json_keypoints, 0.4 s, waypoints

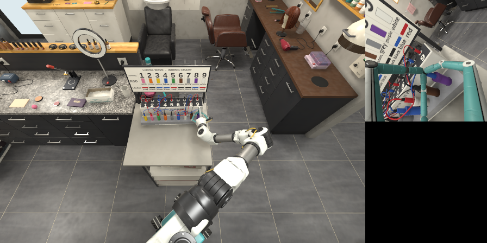R 510 -653 1007, 74 -58 -34, -31 15 -94, 7, tips 0 -13 167, 8 -2 166, -7 -4 165. Base. Head -42 57. Camera 18 -50 2044, 40 -35 -84, -66 -75 0
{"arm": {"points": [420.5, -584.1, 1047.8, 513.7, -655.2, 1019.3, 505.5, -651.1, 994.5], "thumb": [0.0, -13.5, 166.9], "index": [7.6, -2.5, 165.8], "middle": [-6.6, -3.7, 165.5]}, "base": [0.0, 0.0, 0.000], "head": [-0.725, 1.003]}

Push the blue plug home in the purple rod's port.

{"arm": {"points": [420.6, -584.5, 1052.9, 518.6, -658.1, 1038.7, 500.7, -649.1, 985.0], "thumb": [0.0, -26.1, 167.6], "index": [23.2, 12.6, 167.5], "middle": [-23.8, 12.4, 167.5]}, "base": [0.1, 0.0, 0.000], "head": [-0.723, 1.003]}
